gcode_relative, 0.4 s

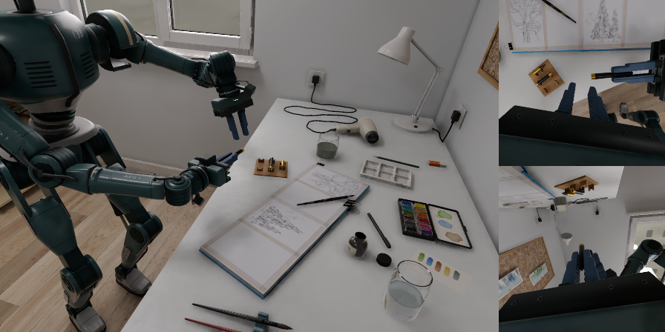R 537 195 900, 4 100 0, -99 4 -12, 9. L 517 270 941, 30 4 -95, -35 -93 -15, 25. Base. Camera 1007 -449 1368, -45 72 -53, 83 55 3

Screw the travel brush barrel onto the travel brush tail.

T1 G91 G1 X0.0 Y0.0 Z0.0 A-2.2 B-42.9 C1.0 S0.1
T2 G91 G1 X-5.1 Y42.1 Z-14.3 A-9.5 B0.0 C35.4 S24.6
